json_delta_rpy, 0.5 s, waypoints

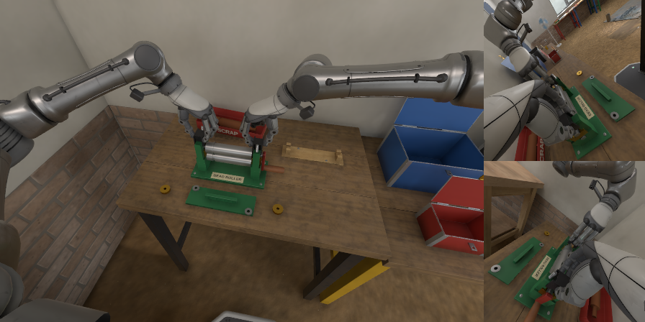R 601 43 152, 0 1 -100, 3 100 1, 24, tips 15 30 134, 26 70 135, 7 70 135, -11 47 60. L 598 221 153, 2 2 -100, 8 100 2, 24, tips 15 -30 134, 25 -70 135, 7 -70 135, -11 -70 131. Base. Head 9 47. Camera 135 14 578, 66 11 -74, 16 -99 0

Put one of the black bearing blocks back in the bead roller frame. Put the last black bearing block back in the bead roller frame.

{"right": {"position": {"x": 0.1, "y": -0.2, "z": -19.8}, "rotation": {"roll": 0.0, "pitch": -0.1, "yaw": 0.0}, "grip": 0.09, "thumb": {"thumb_x": 2.0, "thumb_y": 17.4, "thumb_z": -5.0}, "index": {"index_x": -1.2, "index_y": -8.4, "index_z": -2.5}, "middle": {"middle_x": -0.6, "middle_y": -9.7, "middle_z": -3.4}, "ring": {"ring_x": 0.0, "ring_y": -0.6, "ring_z": -0.1}}, "left": {"position": {"x": 0.3, "y": -0.5, "z": -19.6}, "rotation": {"roll": 0.0, "pitch": -0.1, "yaw": 0.0}, "grip": 0.09, "thumb": {"thumb_x": 0.0, "thumb_y": -17.5, "thumb_z": -5.0}, "index": {"index_x": -1.2, "index_y": 9.8, "index_z": -2.9}, "middle": {"middle_x": -0.3, "middle_y": 4.0, "middle_z": -1.6}, "ring": {"ring_x": 0.0, "ring_y": 2.3, "ring_z": -0.5}}, "base": {"forward": 0.1, "left": 0.0, "turn_left": 0.0}}
